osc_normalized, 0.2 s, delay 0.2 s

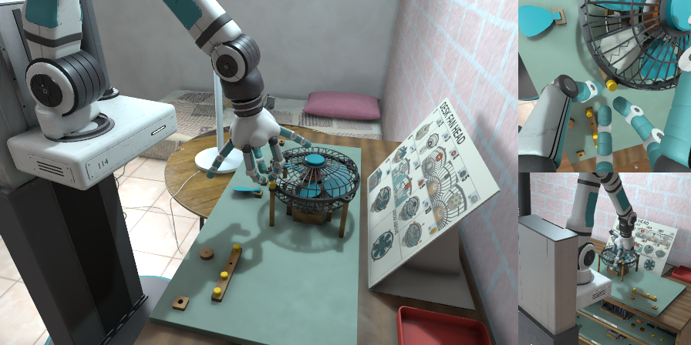R 467 102 164, 17 13 -98, 61 -79 0, 21, tips 0 -19 146, 112 -37 129, 11 15 146, -11 15 146, -112 -36 129. Base. Camera 731 -505 567, -35 78 -52, 91 41 0

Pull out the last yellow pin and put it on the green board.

[0.000, 0.000, 0.000, 0.000, 0.000, 0.000, 0.73, 0.000, 0.000, 0.000, 0.000, 0.000, 0.000, 0.000, 0.000, 0.000, 0.000, 0.000, 0.000, 0.000, 0.000, 0.000, 0.000, 0.000, 0.000]
